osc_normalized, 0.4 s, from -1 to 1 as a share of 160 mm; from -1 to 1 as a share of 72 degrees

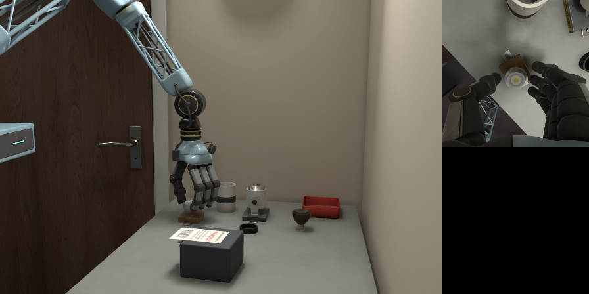R 578 360 901, 0 0 -100, 81 -58 0, 59, tips 0 -42 176, 30 41 178, 0 40 178, -30 40 178. Camera 858 -1001 1272, -14 98 -15, 99 14 0

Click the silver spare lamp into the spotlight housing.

[-0.003, 0.003, -0.025, 0.000, 0.000, 0.000, 0.51, 0.000, 0.079, -0.016, 0.000, -0.047, -0.006, 0.000, -0.043, -0.008, 0.000, -0.042, -0.008]
